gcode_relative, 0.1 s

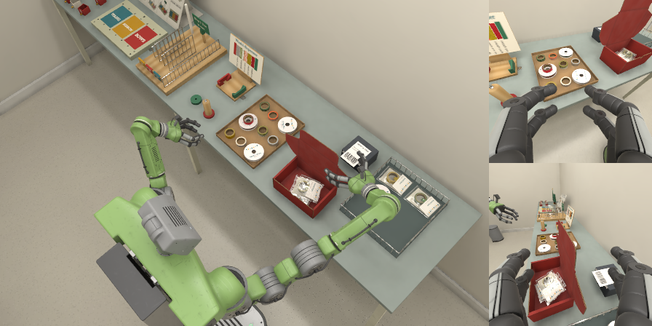R 709 -131 321, 28 90 -33, 96 -27 5, 124, tips 19 -70 147, 18 70 146, -18 70 146, -18 -70 147. L 459 461 206, 74 -35 -57, -43 -90 1, 42, tips 18 29 147, 18 -29 146, -18 -29 146, -18 29 146. Base. Camera -55 -598 1789, 30 43 -85, 73 -68 -9

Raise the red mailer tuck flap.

T1 G91 G1 X0.9 Y-0.5 Z-0.5
T2 G91 G1 X0.6 Y-0.4 Z-0.1 A0.0 B0.1 C0.0 S41.5
M100 (base) 0.4 -0.5 0.0
